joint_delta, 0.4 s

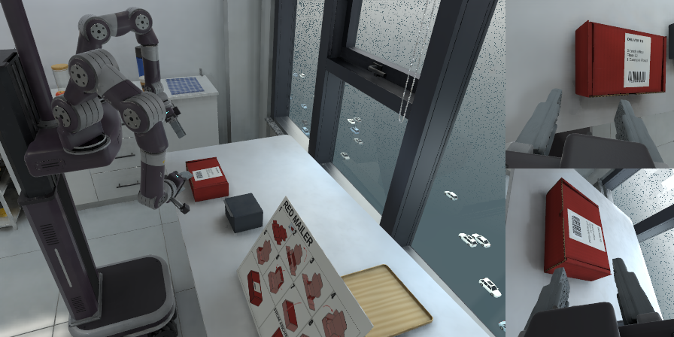R joints 43 39 71 81 -94 -68 -75, 335 -164 150, 53 77 -36, 57 0 83, 50. L joints 18 24 48 111 -64 -36 39, 381 167 176, 37 -43 -82, -19 -90 39, 60. Torso joints 796. Base. Camera 226 -1198 838, 29 80 -53, 94 -33 1

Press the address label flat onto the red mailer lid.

R499499500500502500500500 L528501483508465508511500 B500500500
